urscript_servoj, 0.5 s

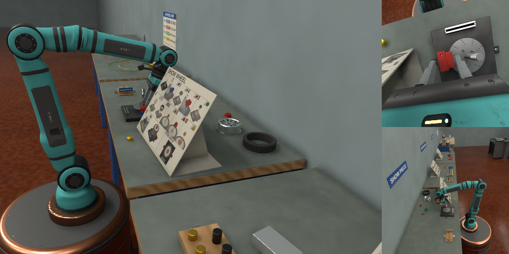R joints -25 -14 117 2 101 5, 379 161 85, -39 -14 -91, -34 94 0, 47. Base. Camera 583 -1157 535, 0 92 -40, 100 1 4
servoj([-0.4423, -0.2397, 2.0364, 0.0422, 1.7706, 0.0898])
rq_move(146)
set_base([0.000, 0.000, 0.0000])

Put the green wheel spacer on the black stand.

servoj([-0.4382, -0.1026, 1.8469, 0.0222, 1.6462, 0.0746])
rq_move(78)
